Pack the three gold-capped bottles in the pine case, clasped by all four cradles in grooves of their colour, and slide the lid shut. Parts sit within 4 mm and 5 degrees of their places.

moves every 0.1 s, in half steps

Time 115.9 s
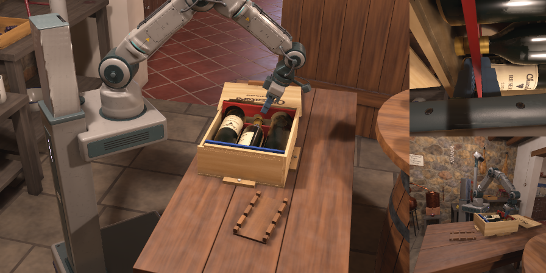C530 R548700638465593513474504404008e495597634

R501506503487500503500
R501504503
hold
hold
R500512500
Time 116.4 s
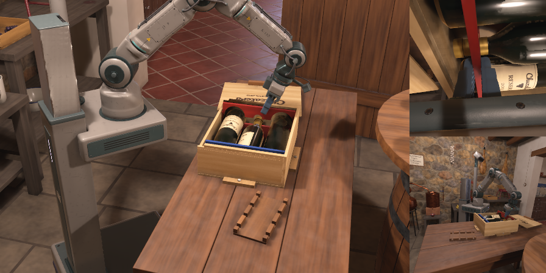C530 R548701639464593509474500403008e496598636

R500524500
R500528500
R500524500
R500520500
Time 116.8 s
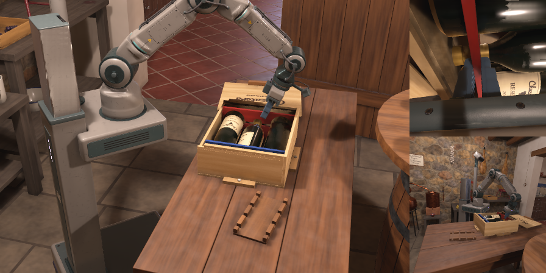C530 R548706639464593510474500403008e498600636

R500518500e508510493
hold
hold
hold
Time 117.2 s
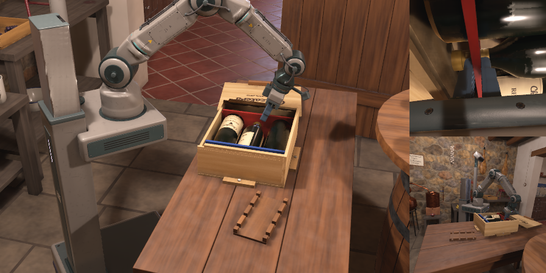C530 R548708639463593510474500403008e499601635

R502500501500498500510
hold
hold
hold
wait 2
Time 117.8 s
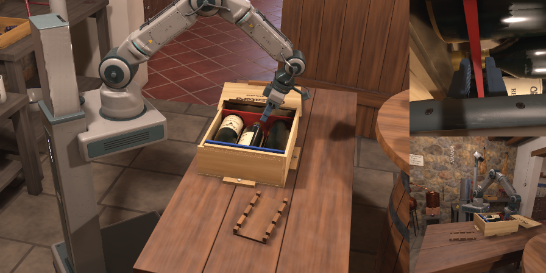C530 R548708639463593509475500403018e499601635

R500478500
R500452500
R499420502
R499408506500500500503
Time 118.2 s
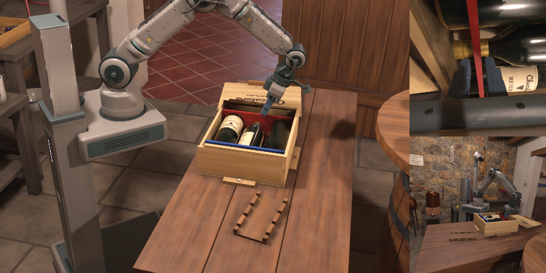C530 R548700639464593509475500403018e496597635

R503416535498498495500
R506442565496498489504
R507472595497496487500
R508492606497496487503
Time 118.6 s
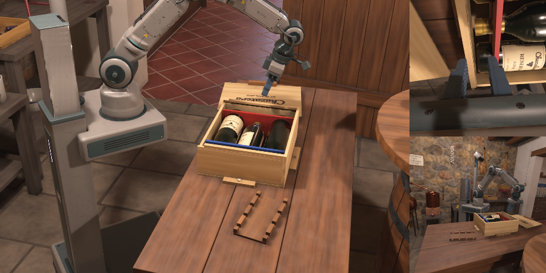C530 R549687650469595507476500403025e489590641

R511506610497496487500
R510510612497496487500
R510514612499496488503
R510514612498496490505
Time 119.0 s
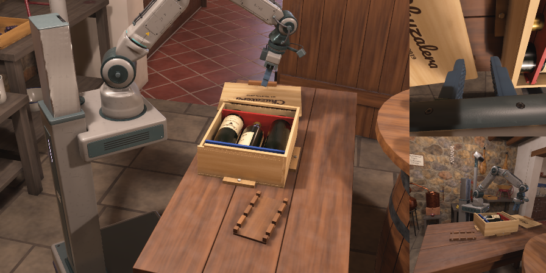C530 R551689673477597505479500402031e489591651

R510516612498496490500
R510518612498496490503
R510520612499498488500
R508520611499498488503
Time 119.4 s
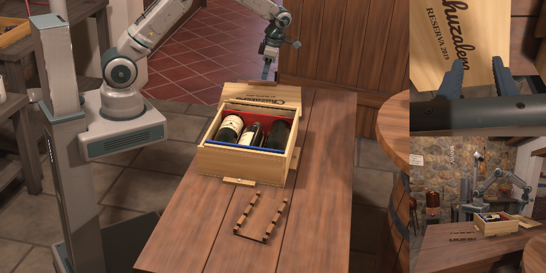C530 R553692695483599503481500402036e491594663

R508520611499496488500
R509522609499496488500
R511526610499496488500
R510526607499496488500e508544560
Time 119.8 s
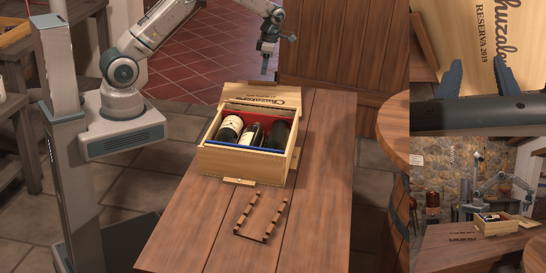C530 R555696715490600501483500401039e492601675

R509528605499496488500e509546558
R507528595499498488500
R507528572498498490500
R506524547
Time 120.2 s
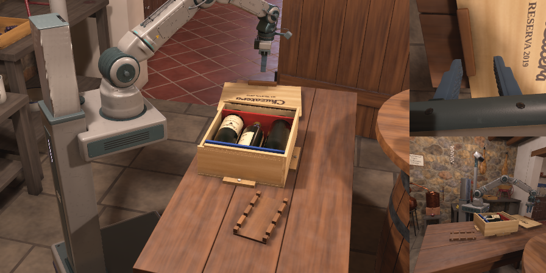C530 R557702736499600500486499401039e493610686

R503514521
R501506507501500498500
hold
hold
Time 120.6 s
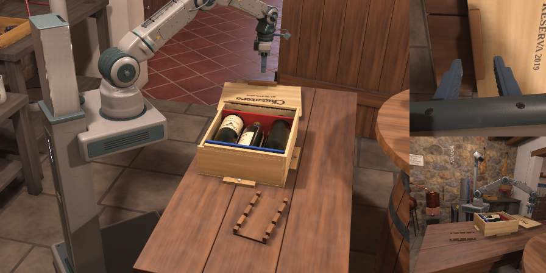C530 R557704739500600499486499401039e493612689

hold
R500518500
R500536500
R500552500
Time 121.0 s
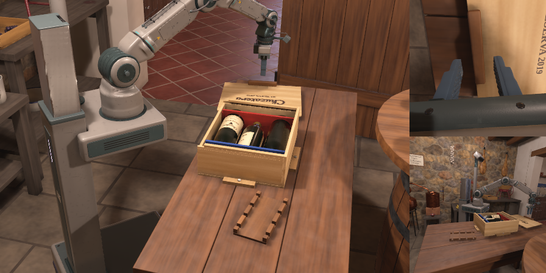C530 R557708739500600500486500401039e494614689

R500550500
R500548500
R500542500
R500536500
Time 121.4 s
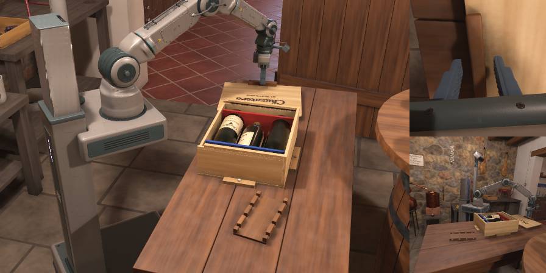C530 R557717739500600500486500401039e496618691

R500530500
R500518500
hold
hold
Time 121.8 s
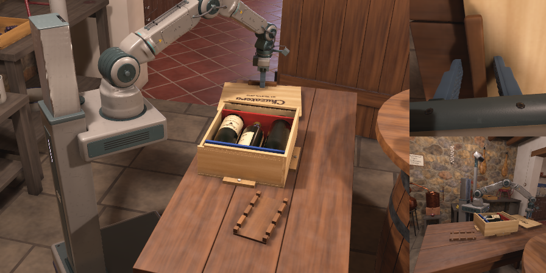C530 R557721739500600499486500401039e497620691

R501502498502500501461
hold
R500500500
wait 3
R500486500
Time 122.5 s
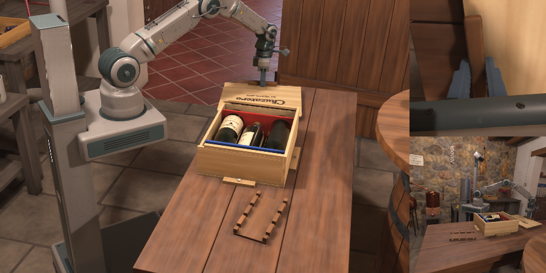C530 R557721739500600500486500401017e497620691

R500470500
R500456500
R498452499
R500456500496498500500
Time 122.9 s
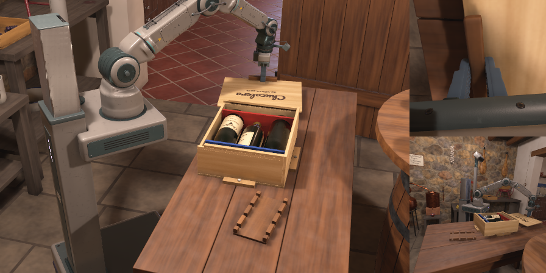C530 R557715740500600501486501401017e495617690

R500466500
R500480500
hold
hold
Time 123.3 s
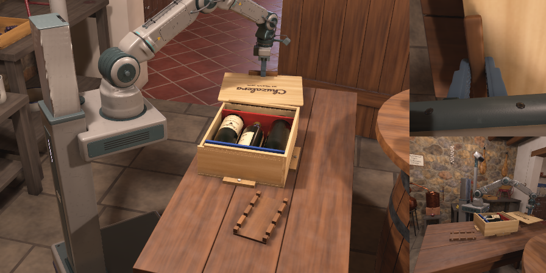C530 R557710740500600500487500401017e494615689

hold
hold
hold
hold
R499498497
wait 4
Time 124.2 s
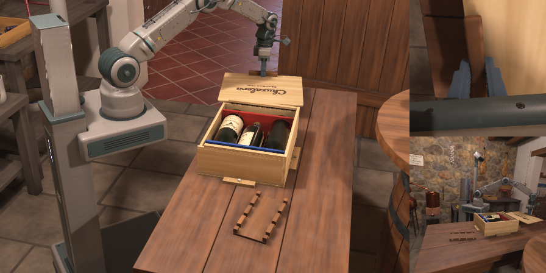C530 R557710739500600500487500401017e494615689

B494500504
B484500510
B471500519
B459499526
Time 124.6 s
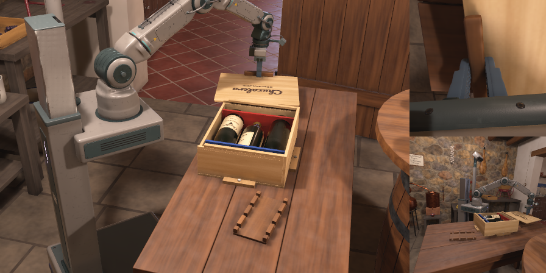C530 R550710740500600500489500401017e489615688

B449498533
R496498500 B441498538
B435498540
B430497541
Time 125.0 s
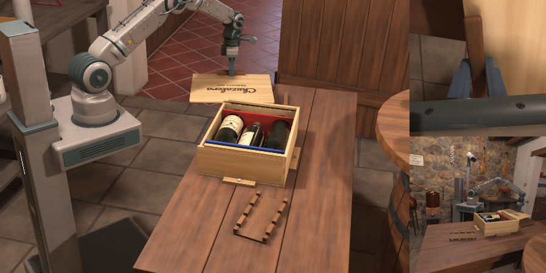C530 R519710741500600500499500400017e464615684

B429497544
B429497544
B432497541
B437498538
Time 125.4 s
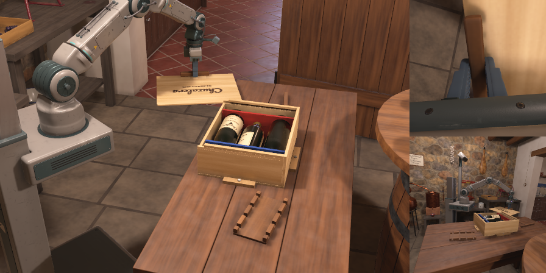C530 R482710738500600500511500401017e433615674

B444498534
B453499528
B463499523
R503498499 B475499515
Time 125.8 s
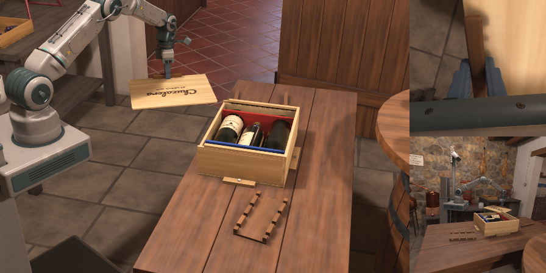C530 R458710733500600500519500402017e413615665

B487500508
hold
R503500499
hold
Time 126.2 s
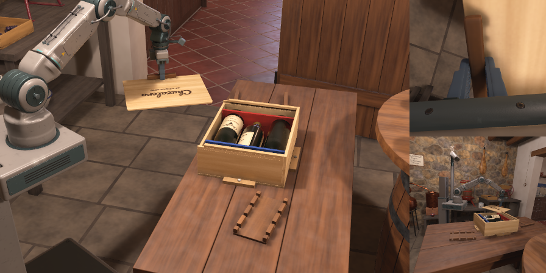C530 R452710731500600500521500402017e410615663

hold
R495482488498492499500 B500500500
R488468474498482499500
R476456444498472499500
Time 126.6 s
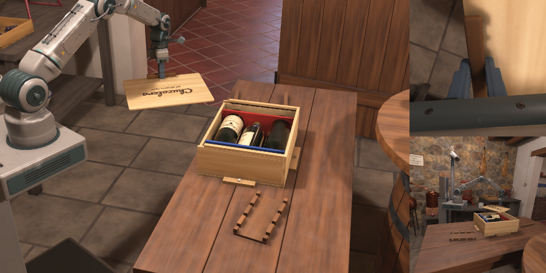C530 R451708729500600500527500404017e410611661

R465456418497466501500
R458460399497464501500
R455466393497464501500
R456474389496466500500
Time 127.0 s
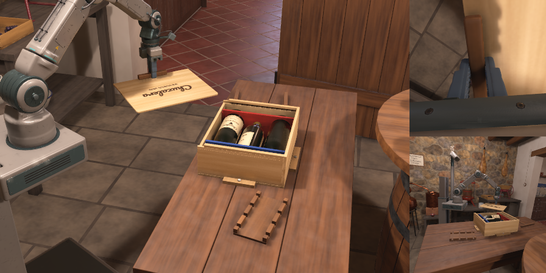C530 R445701714500600501547501412017e405594647

R458476390496466500500
R462480388497468501500
R463482386498468499500
R468484384498468499500
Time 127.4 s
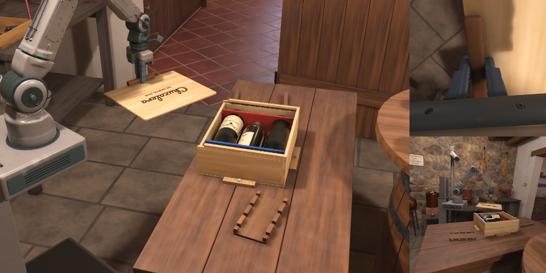C530 R435696689499600501569501427017e399581631

R470486385496466498500
R475488383496466500500
R481492384496466500500
R491494382498466499500
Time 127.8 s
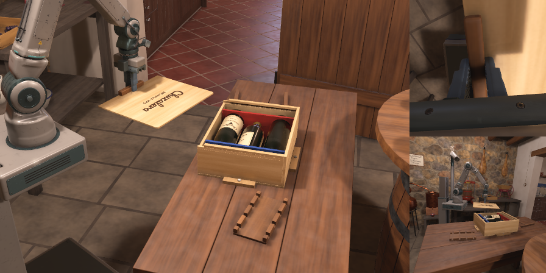C530 R430694666499600500584500446017e391573617

R504500384498466499500
R524504392498466499500
R541510407498468499500
R549512437498476499500
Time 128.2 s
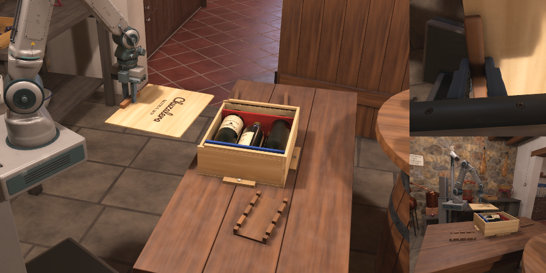C530 R432695646499600500594501466017e388571608

R543510463496486498500
R527504486497494496500
hold
hold
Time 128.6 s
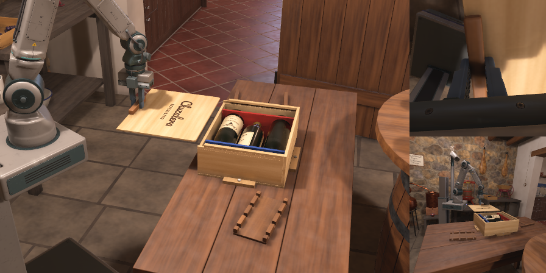C530 R440697639499600499597501474017e392572607

R500498500
R500498500501500498500
hold
hold
